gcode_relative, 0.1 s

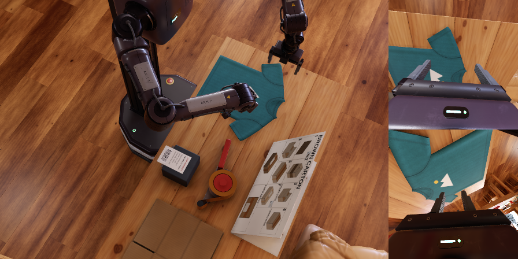R 456 -47 146, -20 54 -82, -93 15 33, 40. L 527 183 122, 0 0 -100, 100 5 0, 110. Base. Camera 713 -864 1624, -21 36 -91, 86 51 0

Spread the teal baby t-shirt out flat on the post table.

T1 G91 G1 X4.0 Y2.1 Z0.4 A-2.8 B-1.4 C2.5 S39.7
T2 G91 G1 X0.0 Y0.3 Z0.0
